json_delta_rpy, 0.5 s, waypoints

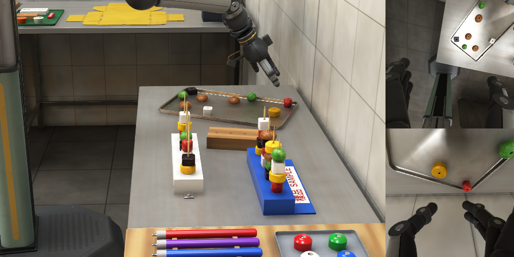R 728 -328 120, 54 -3 -84, 5 100 0, 42, tips 0 -31 145, 23 106 126, 0 29 147, -23 33 146. L 483 -55 404, 0 0 -100, 0 -100 0, 126, tips 0 76 145, 23 -74 147, 0 -74 147, -23 -74 147. Base. Camera 111 -2166 717, 18 91 -37, 98 -19 0

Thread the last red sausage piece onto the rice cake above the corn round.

{"right": {"position": {"x": 70.1, "y": 46.5, "z": -42.9}, "rotation": {"roll": 0.0, "pitch": -0.4, "yaw": 0.5}, "thumb": {"thumb_x": 0.0, "thumb_y": 0.1, "thumb_z": 0.1}, "index": {"index_x": 0.0, "index_y": 0.1, "index_z": -0.1}, "middle": {"middle_x": 0.0, "middle_y": 0.3, "middle_z": 0.1}, "ring": {"ring_x": 0.0, "ring_y": 0.6, "ring_z": 0.5}}, "left": {"position": {"x": 0.2, "y": 0.2, "z": -0.1}}, "base": {"forward": -0.1, "left": 0.0, "turn_left": 0.0}}
